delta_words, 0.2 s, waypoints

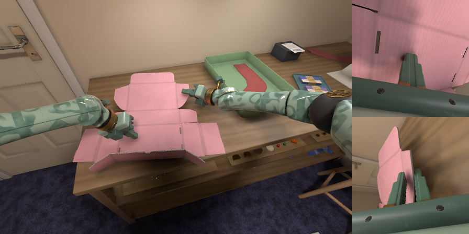R 46 467 565, -71 34 61, 61 74 29, 16. L -158 501 351, 43 88 20, 89 -45 5, 0. Base. Head -11 48. Camera 1318, 0 75 66, 100 0 0

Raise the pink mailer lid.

R left 1 down 1 tipaway 0 close 16 L down 5 tipaway 0
